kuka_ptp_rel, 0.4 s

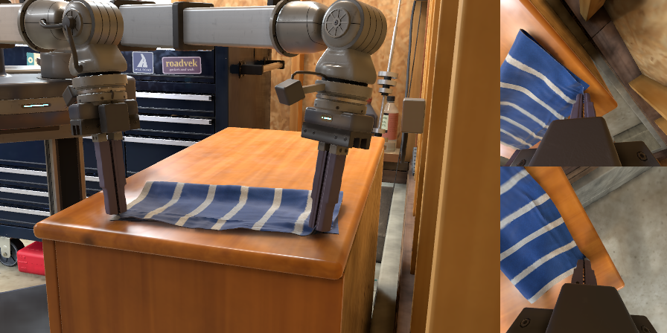R joints -29 71 100 -3 -81 19, 589 115 756, 16 3 -99, 17 -98 0, 2. L joints 16 154 179 10 -91 84, 764 328 756, 3 -17 -98, 99 17 0, 2. Torso joints 502. Camera 1293 -58 989, -85 46 -24, 47 88 1

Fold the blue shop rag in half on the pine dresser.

R: PTP_REL {A1 -0.13, A2 0.3, A3 0.3, A4 -0.02, A5 -0.01, A6 0.13}
R: GRIP(0.0)
L: GRIP(0.2)
